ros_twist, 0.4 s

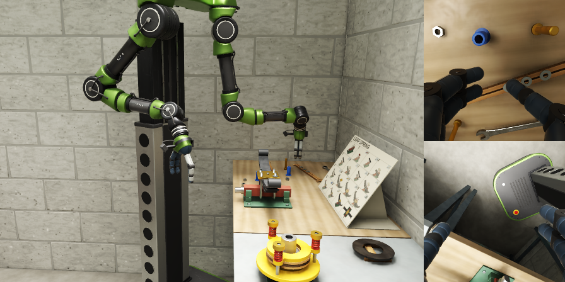R 193 -234 1018, -1 1 -100, -94 35 1, 103, tips 0 -61 145, 12 59 147, -12 59 147. L 363 527 949, 0 -1 -100, -32 95 -2, 26, tips 0 22 145, 12 -21 147, -12 -21 147. Base. Camera 976 -1180 1435, -55 80 -23, 82 57 1

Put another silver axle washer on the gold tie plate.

right_twist: {linear: {x: 0.001, y: 0.002, z: 0.000}, angular: {x: 0.00, y: 0.00, z: 0.00}}
right_gripper: {position: 0.103}
right_thumb: {thumb_x: 0.000, thumb_y: 0.000, thumb_z: 0.000}
right_index: {index_x: 0.000, index_y: 0.000, index_z: 0.000}
right_middle: {middle_x: 0.000, middle_y: 0.000, middle_z: 0.000}
left_twist: {linear: {x: -0.026, y: 0.194, z: -0.031}, angular: {x: 0.00, y: -0.01, z: 0.81}}
left_gripper: {position: 0.026}
left_thumb: {thumb_x: 0.000, thumb_y: 0.000, thumb_z: 0.000}
left_index: {index_x: 0.000, index_y: 0.000, index_z: 0.000}
left_middle: {middle_x: 0.000, middle_y: 0.000, middle_z: 0.000}
cmd_vel: {linear: {x: 0.000, y: 0.000}, angular: {z: 0.000}}
